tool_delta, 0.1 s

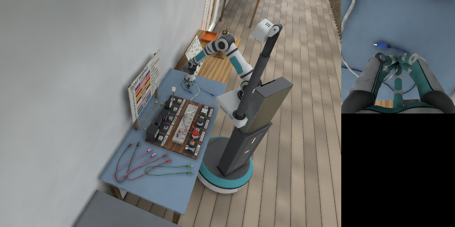R 223 1349 1527, -8 100 -6, -29 3 96, 13, tips 0 -15 146, 13 -5 146, 9 12 147, -8 12 147, -13 -5 147. Base. Camera 2196, 3 76 65, 100 -4 0

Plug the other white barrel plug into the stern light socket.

R498501501504512500499t500500500i500500500m500500499r499498500l501504499 B500500500
